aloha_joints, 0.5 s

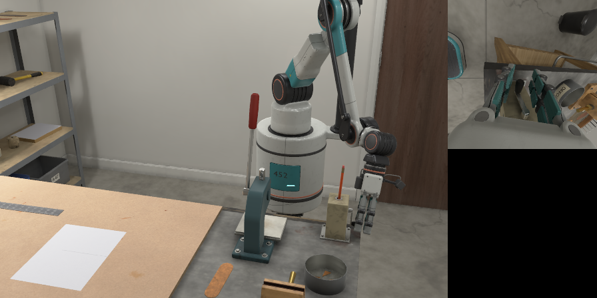R joints -39 40 154 162 -76 -48, 545 313 49, 37 -9 -92, 93 0 37, 40. Torso joints 206. Camera 1811 274 837, -87 -28 -40, -29 96 -2
[-0.674, 0.706, 2.696, 2.824, -1.335, -0.845, 0.33, 0.206]

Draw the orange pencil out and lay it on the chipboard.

[-0.828, 0.672, 2.672, 2.570, -1.358, -0.921, 0.33, 0.206]
